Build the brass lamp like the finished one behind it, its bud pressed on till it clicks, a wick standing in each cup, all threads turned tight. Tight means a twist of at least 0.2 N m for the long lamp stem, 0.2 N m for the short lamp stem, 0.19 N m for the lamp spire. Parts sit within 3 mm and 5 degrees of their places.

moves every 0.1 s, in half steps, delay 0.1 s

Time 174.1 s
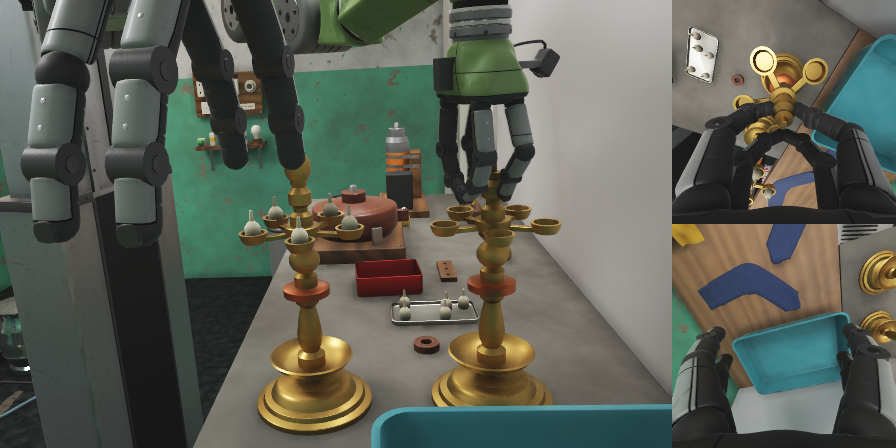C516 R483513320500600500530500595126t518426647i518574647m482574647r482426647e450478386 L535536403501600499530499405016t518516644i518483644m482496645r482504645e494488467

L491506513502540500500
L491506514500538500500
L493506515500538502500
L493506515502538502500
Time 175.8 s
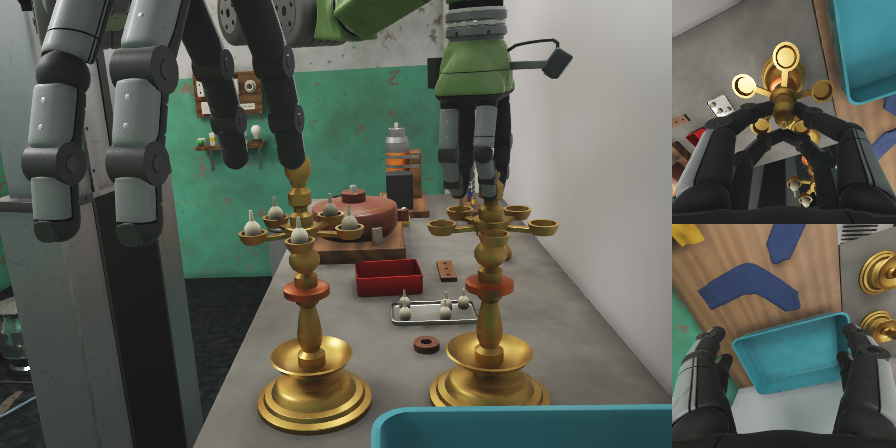C516 R483513320500600500530500595126t518426647i518574647m482574647r482426647e451478386 L535536405500600499456499410016t518516644i518483645m482496645r482504645e492486470

hold
Lm500551442r500449442
Lm500550442r500450442
Lt500460472
Lm500549442r500451443
hold
Lm500548443r500452443
Lm500547443r500453443
Lt500472484i500542474m500536468r500465468
Lt500493497i500512496m500506495r500495495
Lt500501500i500500501m500493501r500507501
Lt500501500i500499500m500492502r500508502
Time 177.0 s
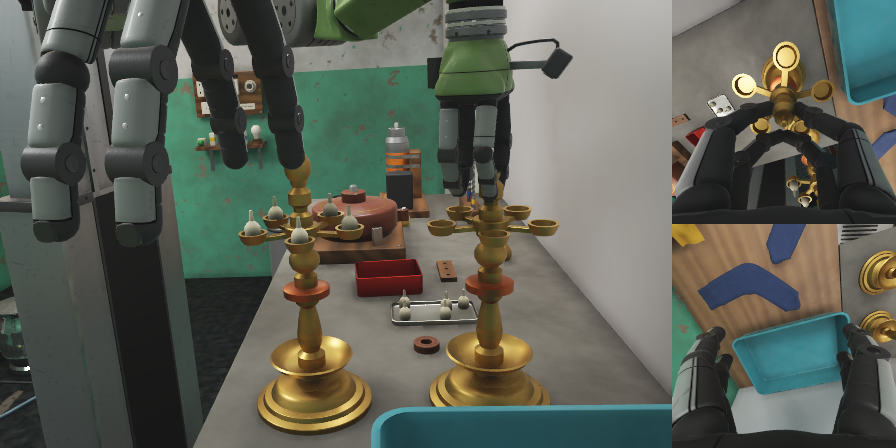C516 R483513320500600500530500595126t518426647i518574647m482574647r482426647e451478386 L535536405501600499456499410017t518516644i518483645m482495644r482505643e492485470

Lt500501500i500499500m500492502r500508502
Lt500501499i500498499m500495501r500505501
Lt500507500i500493500m500491501r500509501
Lt500511501i500490501m500486501r500514501
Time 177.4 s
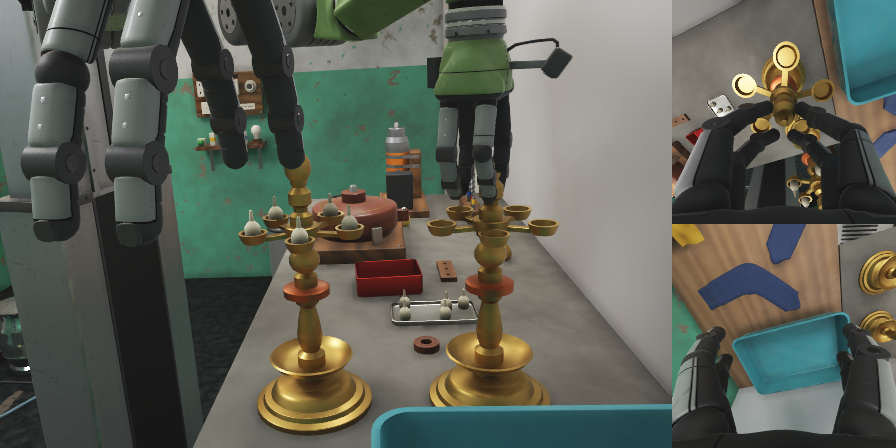C516 R483513320500600500530500595126t518426647i518574647m482574647r482426647e451478386 L535536406501600499456499410023t519519645i518480645m482487645r482513645e492485470

Lt500508502i500492501m500487501r500513501
Lt500503502i500497501
Lt500498501i500502500m500497500
L499496506t500496500r500501500
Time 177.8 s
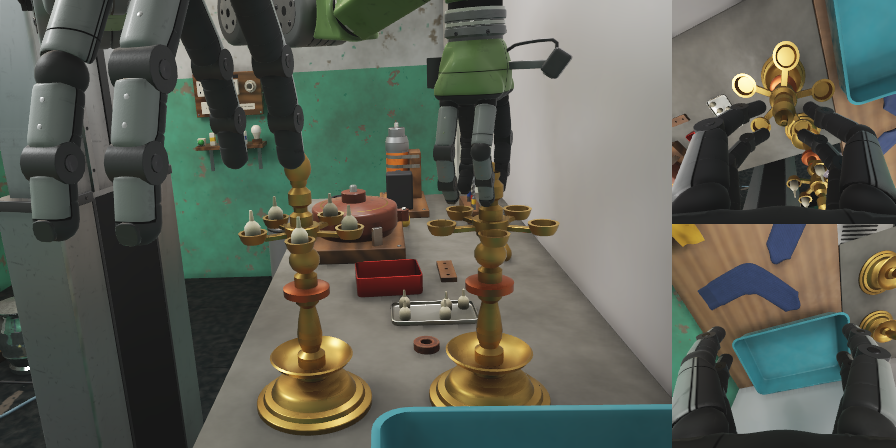C516 R483513320500600500530500595126t518426647i518574647m482574647r482426647e451478386 L535536406500600499456499410041t519529646i518472646m482474646r482526646e492485470

L498494508502498500500i500503500r500499500
L498496508m500501500
hold
hold
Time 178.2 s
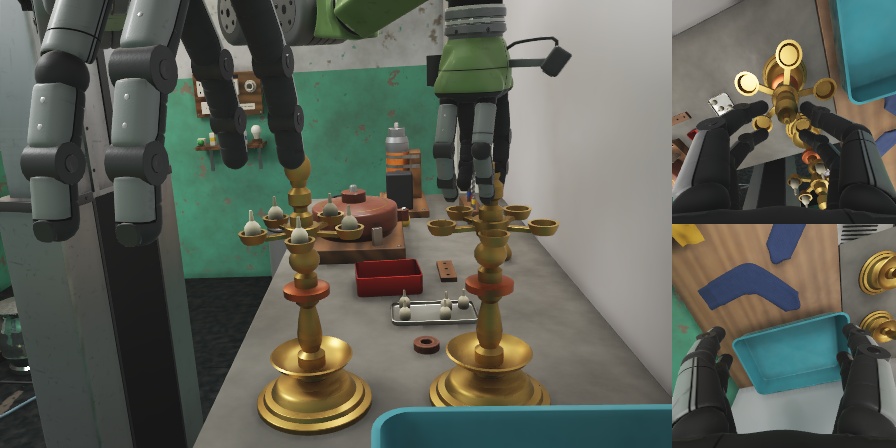C516 R483513320500600500530500595126t518426647i518574647m482574647r482426647e451478386 L535536406500600500457500410034t519525646i518475646m482473646r482526646e492485470

L496498499500478500500
L495498495500454500500m500501500r500499500
L495498493500446500500
L495498493500446500500
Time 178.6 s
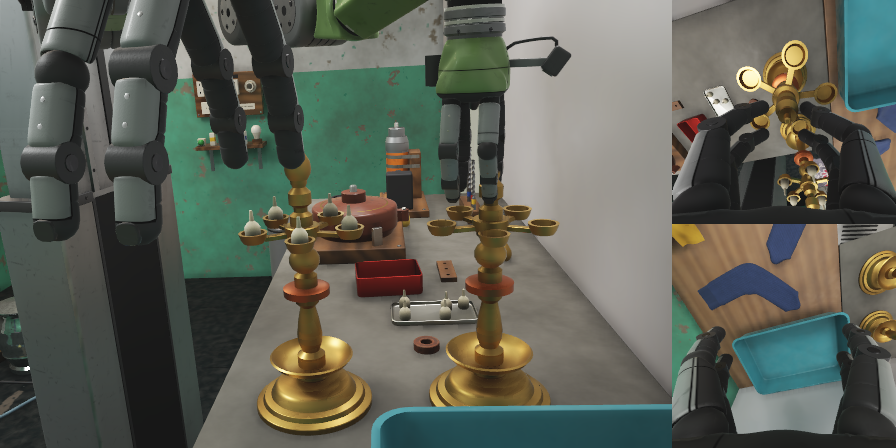C516 R483513320500600500530500595126t518426647i518574647m482574647r482426647e451478386 L534536406500600500473500404033t519525646i518475646m482474646r482526646e492486470

L497500493500446500500
L499498494498446500500
L499498496498444500500
L501498496500444500500
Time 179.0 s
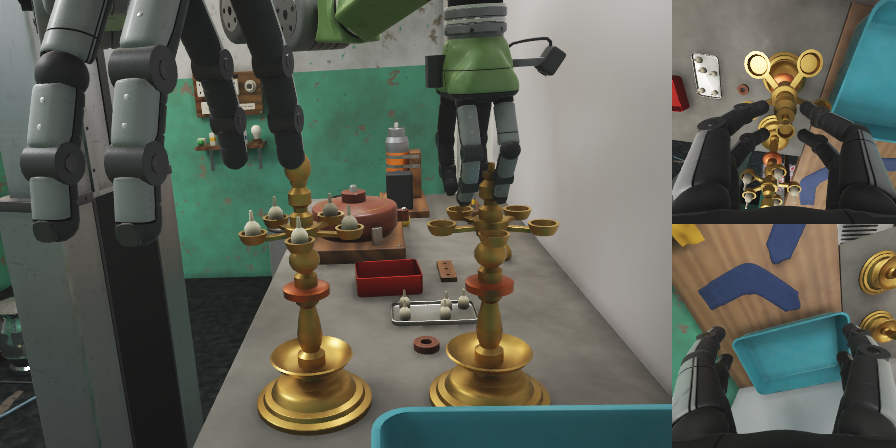C516 R483513320500600500530500595126t518426647i518574647m482574647r482426647e451478386 L534536403500600500514500401033t519525646i518475646m482475646r482525646e493487468

L503498495500446500500
L503498495500446500500t500498500i500502500m500502500r500498500
L503498496500446500500t500496499i500506499m500506499r500494499
L503498496500450500500t500480493i500528489m500528489r500472489
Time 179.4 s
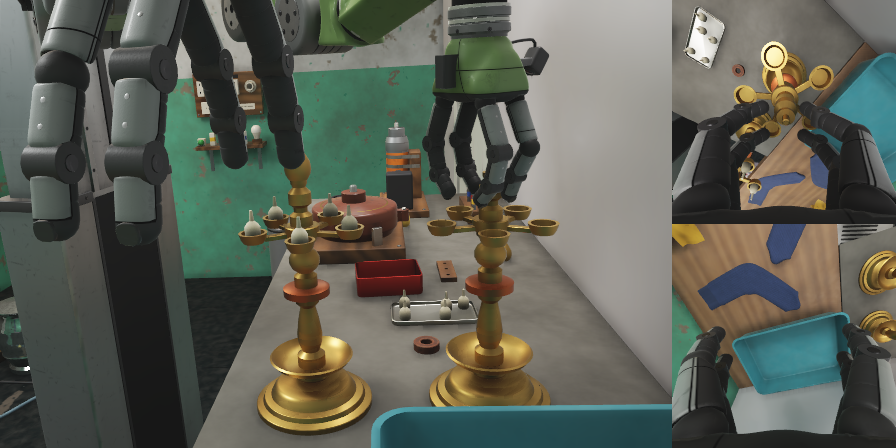C516 R483513320500600500530500595126t518426647i518574647m482574647r482426647e451478386 L535536402500600500553500415033t519524646i518476646m482475646r482525646e494488466

L502498498498468500500t500498500i500502500m500502500r500498500
Lt500488496i500517494m500516494r500484494
Lt500503502i500496502m500488505r500512505
Li500495503
